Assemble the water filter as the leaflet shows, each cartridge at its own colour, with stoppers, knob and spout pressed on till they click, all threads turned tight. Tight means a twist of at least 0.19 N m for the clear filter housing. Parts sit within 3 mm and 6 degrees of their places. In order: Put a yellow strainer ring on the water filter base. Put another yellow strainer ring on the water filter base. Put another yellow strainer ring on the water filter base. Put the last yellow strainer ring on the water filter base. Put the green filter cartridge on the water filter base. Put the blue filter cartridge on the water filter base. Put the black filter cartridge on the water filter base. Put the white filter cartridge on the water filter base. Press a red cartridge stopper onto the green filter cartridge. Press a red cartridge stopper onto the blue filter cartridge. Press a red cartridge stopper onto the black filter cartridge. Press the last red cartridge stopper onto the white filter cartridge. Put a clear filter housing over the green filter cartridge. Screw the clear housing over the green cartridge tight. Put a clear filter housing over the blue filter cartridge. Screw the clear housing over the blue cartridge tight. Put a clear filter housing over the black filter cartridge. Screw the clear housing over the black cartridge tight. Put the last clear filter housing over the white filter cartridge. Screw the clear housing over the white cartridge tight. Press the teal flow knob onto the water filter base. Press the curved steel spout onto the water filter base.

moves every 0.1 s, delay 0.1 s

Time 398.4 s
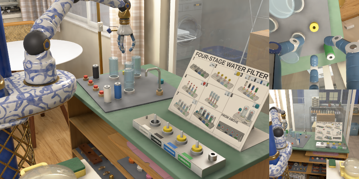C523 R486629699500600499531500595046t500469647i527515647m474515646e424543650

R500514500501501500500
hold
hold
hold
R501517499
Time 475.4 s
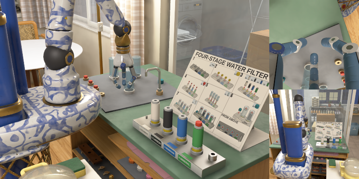C523 R486635580501600499411501545033t500475646i521512646m479512646e443508554

R470510545501485501500
R469510546501485500500
R469510546501485500500
R469510546501485501500
R470510546501485501500e492512528
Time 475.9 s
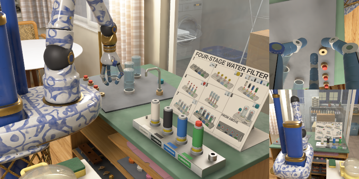C523 R470640604501600499402501518033t500475646i521512646m479512646e441512566

R470510546501485501500e490514529
R470510545501485501500
R473509541501486501500
R476508536501488500500
R481506529501490500500
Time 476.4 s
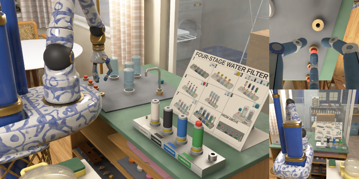C523 R455646628500600499400500491033t500475646i521512646m479512646e436519581

R486505522501492500500
R492503512
hold
hold
hold
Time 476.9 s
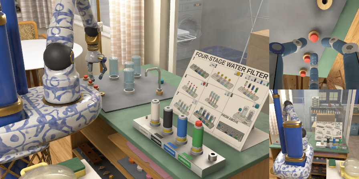C523 R448648638501600500402501480033t500475646i521512646m479512646e435523587

hold
R500512500500500501500
R499523500
R500525501
R500519500
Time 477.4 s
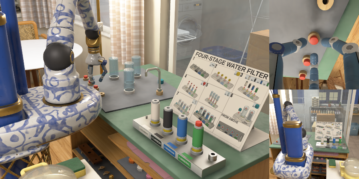C523 R448653638500600500402500480033t500475646i521512646m479512646e436526590

R500511499
hold
R500500500
hold
Rt500502500i498499500m502499500
Rt500504500i496498500m504498500
R500500500
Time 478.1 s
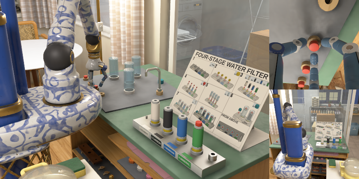C523 R448658638500600500402500480033t500475646i521512646m479512646e437528593

Rt500504500i496498500m504498500
Rt500504500i496498500m504498500
Rt500504500i496498500m504498500
Rt500504500i496497500m504497500
Rt500504500i496497500m504497500
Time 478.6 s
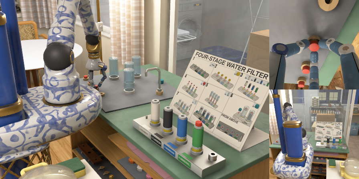C523 R448658638500600500402500480020t500482646i516509647m485509647e437529593

Rt500502499i497498498m504498498
Rt500506497i491495495m509495495
Rt500510495i487492492m513492492
Rt500510495
hold
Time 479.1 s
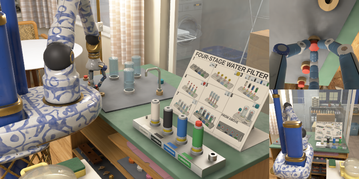C523 R448658638500600500402500480017t500483646i514508646m486508646e437529593

hold
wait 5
R500496500
R500494499
R500495499
hold
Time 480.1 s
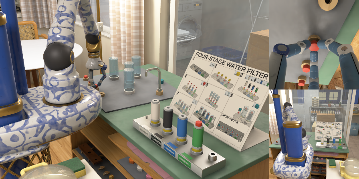C523 R448657638500600500402500480016t500484646i514508646m486508646e437528592

hold
hold
R503488496500502500500
R507477490500505500500
R515475478500509500500e500480476
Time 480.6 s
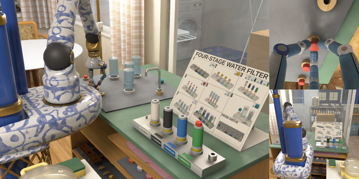C523 R448655637500600500402500481016t500484646i514508646m486508646e437526591

R522479468500512500500e502480473
R527483461500514500500e506481471
R530485457499515500500e508484471
R530487456499515500500m513494493e508486472
R530488455499516500500e507487472
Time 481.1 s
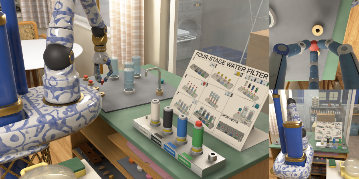C523 R460644620500600501400500503016t500484646i514508646m486508646e439516576

R531488455499516500500e506489473
R531488456499515500500
R531489456499515500500
R531489456499515500500
R531488456499516500500
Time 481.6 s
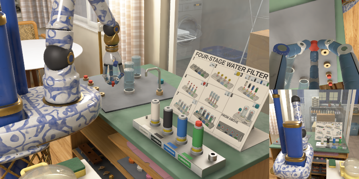C523 R476638596499600501405499531016t500484646i514508646m487508646e442510561

R531488456499516499500
R531488456499515499500
R531488456499515500500
R532488456499515500500
R532489456498515500500
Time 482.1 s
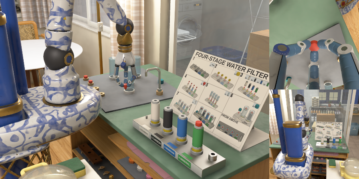C523 R491631572499600501417499556016t500484646i514508646m487508646e443507549

R532488456498515500500
R532488456499516499500
R532488456499516499500
R532489456499515500500e515504504
R532489456499515500500
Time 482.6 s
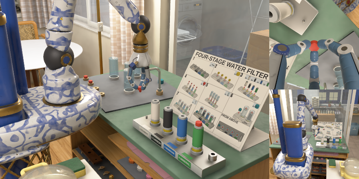C523 R507625549500600501437499577016t500484646i514508646m487508646e447508545

R532488456499516500500
R532488455499516499500
R531489456499515499500i487494493m512493493
R531489456499515499500
R531489456499515500500
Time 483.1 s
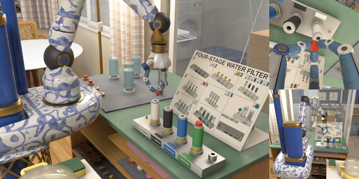C523 R523619525500600501461499592016t500484646i514508646m487508646e459512546

R532491456499515500500e534516497
R531495457500515499500e535519495
R526505462500514499500
R521514469499512499500
R513521482499509499500
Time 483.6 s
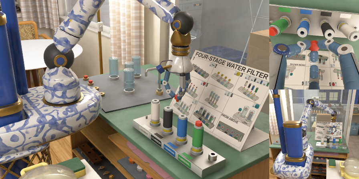C523 R539616502499600501487499599016t500484646i514508646m487508646e477521543

R505522493499505499500
R500514499
hold
hold
hold
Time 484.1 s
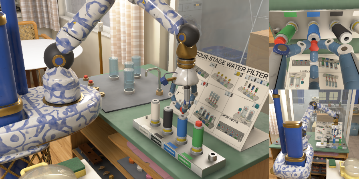C523 R542624497500600500496500600016t500484646i514508646m487508646e484526541

R500502500501500500500
R499505499
R499506499
R500506500
R500505500
